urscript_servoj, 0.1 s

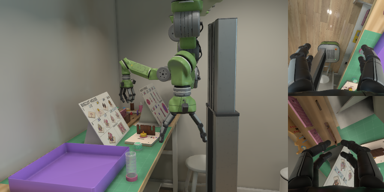R joints 25 -18 65 60 127 139 -44, 441 -365 189, -1 1 -100, -82 57 1, 24, tips 18 -20 147, 18 20 147, -18 20 146, -18 -20 147. L joints 81 -46 80 76 124 143 -136, 131 494 209, 0 0 -100, 100 1 0, 126, tips 18 74 147, 18 -74 147, -18 -74 147, -18 74 147. Torso joints 840. Base. Camera 202 1328 496, 7 -98 -16, -100 -7 -3
servoj([0.4369, -0.3101, 1.1429, 1.0557, 2.2099, 2.4330, -0.7616]) # right
rq_move(207) # right
set_thumb([0.018, -0.020, 0.147]) # right
set_index([0.018, 0.020, 0.147]) # right
set_middle([-0.018, 0.020, 0.146]) # right
set_ring([-0.018, -0.020, 0.147]) # right
servoj([1.4052, -0.8040, 1.3946, 1.3317, 2.1660, 2.4935, -2.3756]) # left
rq_move(0) # left
set_thumb([0.018, 0.074, 0.147]) # left
set_index([0.018, -0.074, 0.147]) # left
set_middle([-0.018, -0.074, 0.147]) # left
set_ring([-0.018, 0.074, 0.147]) # left
set_torso([0.840])
set_base([0.000, 0.000, 0.0000])

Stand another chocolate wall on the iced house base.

servoj([0.4596, -0.2553, 1.0592, 1.0246, 2.2958, 2.3105, -0.8636]) # right
